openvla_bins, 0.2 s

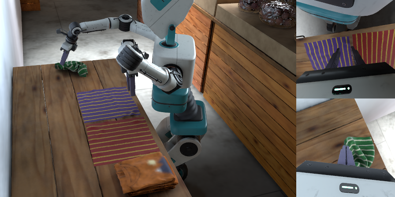R -529 -223 2120, -43 70 57, 25 -52 82, 2. L -87 -39 1784, 2 83 56, 31 53 -79, 45. Base. Camera 1864, 6 -84 -53

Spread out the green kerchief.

134 102 109 140 108 130 5 128 128 128 128 128 128 90 128 128 128
